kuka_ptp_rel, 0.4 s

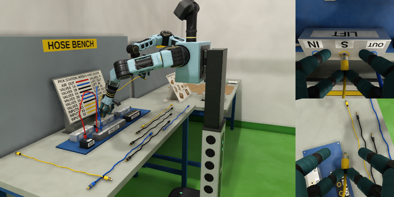R joints 113 15 -112 90 109 -104 -98, 437 -121 312, -13 -48 -87, -97 25 0, 40, tips 19 -29 131, 19 28 131, -19 10 131, -19 -9 131. L joints 78 32 -106 79 63 -53 -29, 597 169 87, 38 0 -93, 0 100 0, 41, tips 19 29 131, 19 -28 131, -19 -9 131, -19 9 131. Torso joints 839. Base. Camera -333 1390 574, 43 -87 -25, -90 -44 -2

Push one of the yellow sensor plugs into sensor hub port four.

R: GRIP(40.0)
L: PTP_REL {A1 -0.24, A2 0.37, A3 -0.22, A4 1.02, A5 -0.85, A6 0.01, A7 1.03}
